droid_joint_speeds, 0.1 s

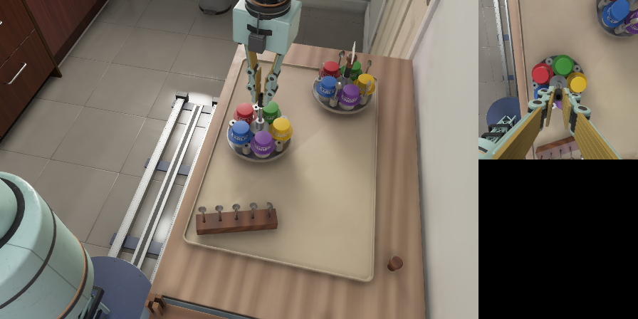R joints 47 31 115 0 34 -37, 492 -487 1014, 0 0 -100, -17 -98 0, 16. Torso joints 156. Camera -180 -590 1684, 57 13 -81, 23 -97 0

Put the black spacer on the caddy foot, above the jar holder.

[0.00, 0.07, 0.01, 0.00, -0.08, 0.00, 0.96, 0.000]
